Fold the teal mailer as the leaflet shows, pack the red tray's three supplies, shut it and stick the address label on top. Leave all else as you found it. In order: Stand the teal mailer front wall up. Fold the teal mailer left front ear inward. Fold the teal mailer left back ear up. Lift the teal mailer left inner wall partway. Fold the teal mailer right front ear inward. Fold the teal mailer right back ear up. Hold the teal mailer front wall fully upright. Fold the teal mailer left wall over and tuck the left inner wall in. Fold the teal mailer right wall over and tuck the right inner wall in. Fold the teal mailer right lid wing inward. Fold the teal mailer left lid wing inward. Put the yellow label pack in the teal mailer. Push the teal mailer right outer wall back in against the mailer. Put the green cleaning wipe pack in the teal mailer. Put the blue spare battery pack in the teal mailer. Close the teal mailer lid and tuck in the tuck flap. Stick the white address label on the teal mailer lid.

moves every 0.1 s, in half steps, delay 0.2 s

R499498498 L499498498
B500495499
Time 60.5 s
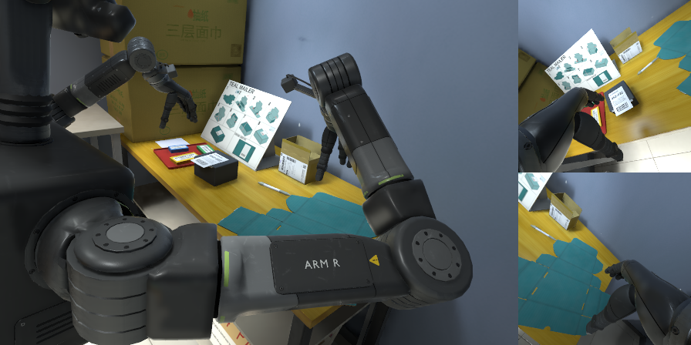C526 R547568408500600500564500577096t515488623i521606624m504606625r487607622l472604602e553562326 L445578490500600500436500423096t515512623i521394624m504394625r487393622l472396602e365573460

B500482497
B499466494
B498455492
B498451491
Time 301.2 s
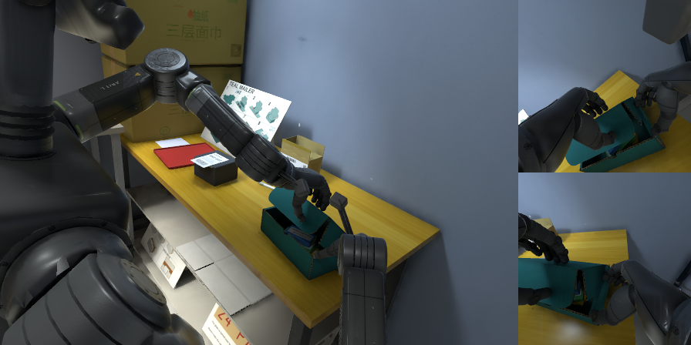C526 R554616398464572559586502551065t517507624i520588626m505586626r488587621l473590609e535613286 L540598411525595517421530446044t515482625i521423625m504423625r488422621l473420609e451535438

Rt497501500i501498500 Lt502501500
Rt497501500i502496501
Ri502496501
hold
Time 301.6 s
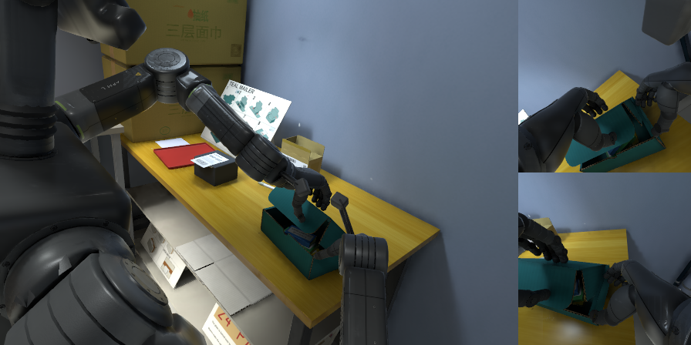C526 R554616398463573558586503551066t516507624i520590625m505586626r488587621l473590609e535612286 L540598411525595517421530446046t515484624i521423625m504423625r488422621l473420609e451534438

R496502500i501497500 Lt501500500
R494508501497500502500t501500500 L499498503497500502500
R494512501i500497500 L498502501500500500500
R494510501497500502500i499496500 L491510496506500491500
L486514492509500487500t500499500
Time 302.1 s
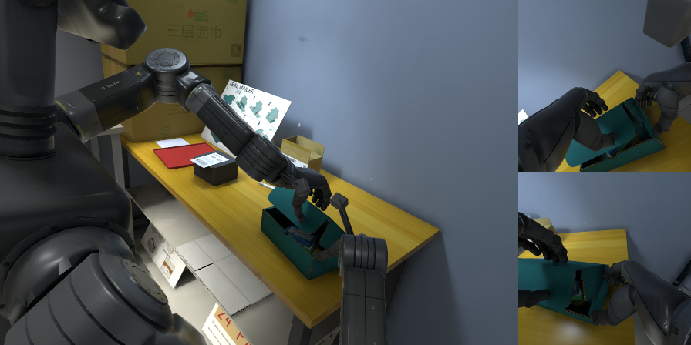C526 R554616398463573558586503550065t515507624i522588625m505586626r488587621l473590609e535613286 L541598411524596516421529446047t516485624i521423625m504423625r488422621l473420609e451534438

L491510496505500490500
Ri498496500 L496504500502500496500t500499500
L498500501
Rt499500500i498495500
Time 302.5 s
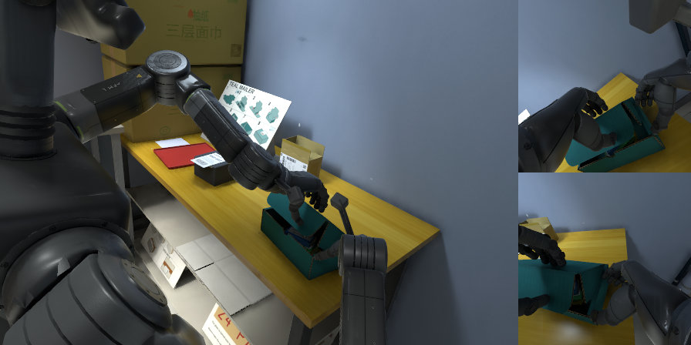C526 R554617398464573558586503550065t516507624i522588625m505586626r488587621l473590609e535613286 L539600410530593520423536448046t516484624i521423625m504423625r488422621l473420609e451536439

R494506501
R501492497496498500500 Lt499499500
R511476491496494498500
R525468494496484490500 Lt499498500
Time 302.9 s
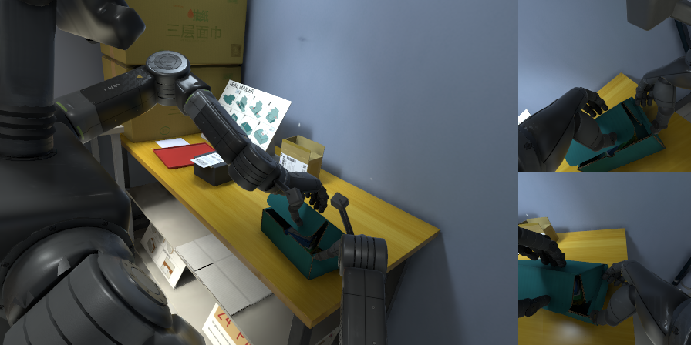C526 R554617397463573558586503550065t515507624i521587625m505586626r488587621l473590609e535613286 L539600410530593520423536448046t516484624i521423625m504423625r488422621l473420609e451536439

R534474498497474483500i500502500
R536478505496468479500i501503500
R538482507495468477500
R535482511495468477500
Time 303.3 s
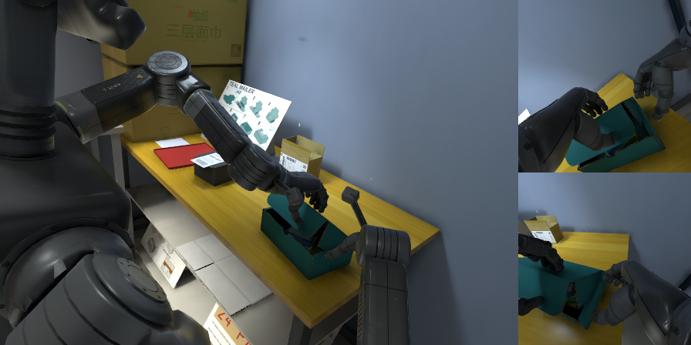C526 R560612397462578549577497564064t515507624i520585625m505586626r488587621l473590609e540606287 L539600410530593520423536448046t515484624i521423625m504423625r488422621l473420609e451536439

R533486515495468477500i500501500
R527488521495468477500
R523490526495466477500 Lt499499500
R520492532495466477500
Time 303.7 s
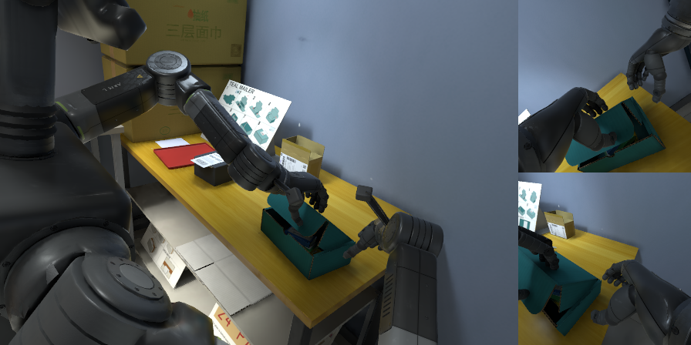C526 R567610399465585539562490578064t515507624i521586625m505586626r488587621l473590609e543602291 L539600410530593520423536448046t515484624i521423625m504423625r488422621l473420609e451536439

R518496536496468479500
R517496539495468477500
R517498539495468477500
R516496537497468476500
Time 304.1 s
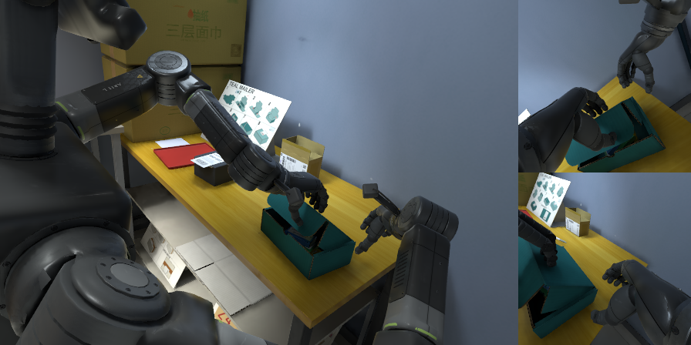C526 R572609405470591529539485591064t515507624i521586625m505586626r488587621l473590609e546597302 L539600410530593520423536448046t515484624i521423625m504423625r488422621l473420609e451536439

R512498537497468476500
R508498535495468477500
R501500535495466477500
R494502532495466477500
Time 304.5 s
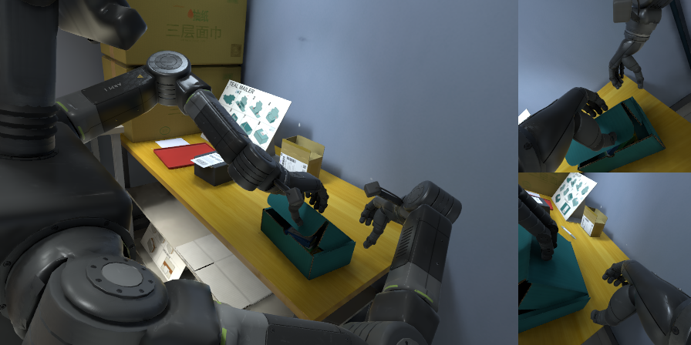C526 R576609412480596520515483597064t515507624i521586625m505586626r488587621l473590609e546591314 L539600410530593520423536448046t515483624i521423625m504423625r488422621l473420609e451536438

R488504529495468477500
R482506528497468476500
R477508527497468476500
R475510525495466477500 Lt498499500
